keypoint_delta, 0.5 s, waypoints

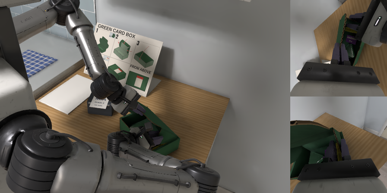R 93 718 666, 83 27 49, 48 11 -87, 16. L 24 628 719, 74 67 10, -58 71 -41, 2. Base. Camera 838, 4 62 79, 100 -7 0

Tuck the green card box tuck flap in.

R489496493496499507504500494 L499500500504497501498504498
